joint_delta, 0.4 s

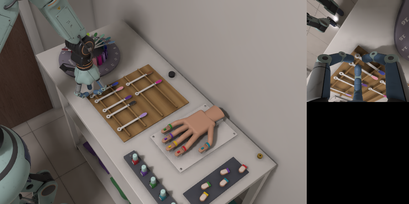R joints -11 30 124 -4 19 3, 375 82 838, 1 1 -100, 98 21 1, 21, tips 0 -19 133, 17 9 133, -16 9 133. Torso joints 281. Base. Camera 78 -766 1829, 37 52 -77, 82 -57 0

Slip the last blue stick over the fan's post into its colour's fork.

R499510497497493500501t500501500i500500500m500500500 B500500500
